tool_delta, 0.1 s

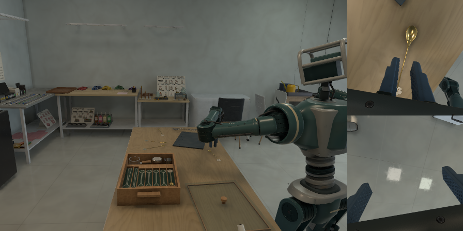R 897 421 1567, -18 97 15, -49 -22 84, 110. L 247 546 1403, -2 100 6, 96 0 27, 19. Base. Camera 1577, 1 25 97, 100 -2 0

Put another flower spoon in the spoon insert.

R500500500 L487501530500494500500
